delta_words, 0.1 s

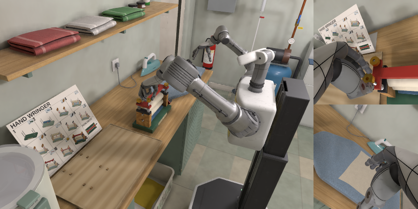R 352 642 1626, 0 100 0, -93 0 35, 104, tips 9 -10 133, 25 112 135, 7 113 135, -11 113 131. L -26 661 1087, 0 100 0, 100 0 9, 19, tips 16 -33 134, 26 -68 135, 6 -69 135, -12 -47 60. Base. Camera 1747, 1 54 84, 100 -3 0

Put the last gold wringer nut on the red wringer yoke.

R right 0 tipaway 0 L down 5 tipaway 0 close 15t499483495i499508497m500510496r500500500 B500500500
